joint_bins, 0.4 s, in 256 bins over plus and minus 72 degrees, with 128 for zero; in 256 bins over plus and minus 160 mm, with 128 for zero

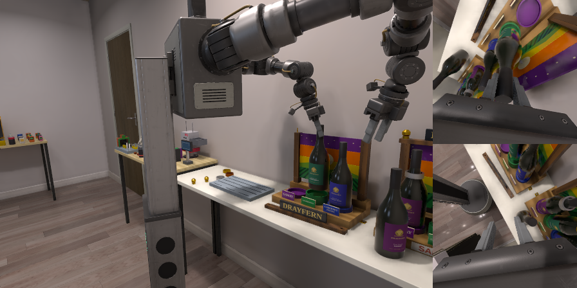R joints 112 48 -125 105 -53 22 -127, 506 -295 390, -4 34 -94, 99 10 0, 40. L joints 94 15 -104 92 -61 -10 129, 591 47 351, 27 -21 -94, 61 79 0, 29. Torso joints 909. Base. Camera -172 -905 542, 28 94 -19, 95 -30 -4

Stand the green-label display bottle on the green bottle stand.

128 128 128 128 128 128 127 94 126 127 127 126 128 127 128 53 128 128 128 128
